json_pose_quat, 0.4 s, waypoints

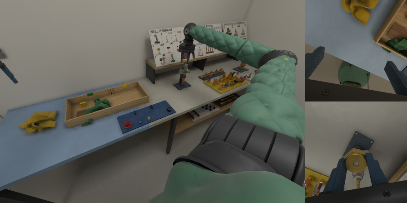R 612 -841 1056, -1 1 -100, 90 44 0, 35. L 857 158 1147, 0 0 -100, 0 -100 0, 110. Head -42 41. Camera 125 -62 1410, 56 -50 -66, -67 -74 0
{"right": {"position": [0.612, -0.841, 1.056], "rotation": [0.004, -0.530, -0.848, -0.001], "gripper": 0.035}, "left": {"position": [0.857, 0.158, 1.147], "rotation": [0.001, -1.000, 0.000, 0.001], "gripper": 0.110}, "head": [-0.734, 0.714]}

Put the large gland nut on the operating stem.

{"right": {"position": [0.631, -0.908, 1.071], "rotation": [0.000, -0.450, -0.893, -0.002], "gripper": 0.025}, "left": {"position": [0.857, 0.159, 1.147], "rotation": [0.002, -1.000, -0.001, 0.001]}}
